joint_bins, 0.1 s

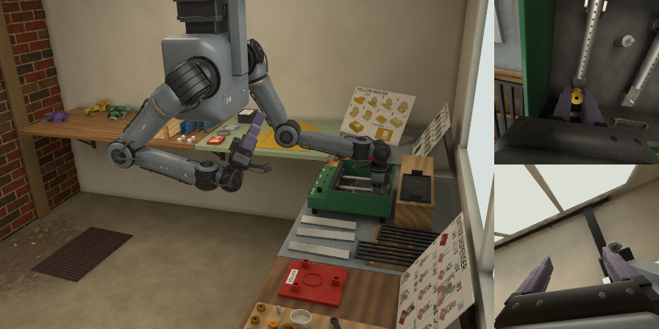R joints -53 -1 -4 136 -12 70 -3, 234 -200 543, 45 2 89, -19 98 7, 94. L joints 21 2 8 64 14 -85 -21, 540 327 83, 0 1 -100, -1 100 1, 22. Torso joints 697. Base. Camera 666 -1397 932, -34 86 -38, 94 35 -5

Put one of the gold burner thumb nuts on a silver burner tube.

128 128 128 128 128 128 128 255 127 130 130 128 106 127 105 36 128 128 128 128
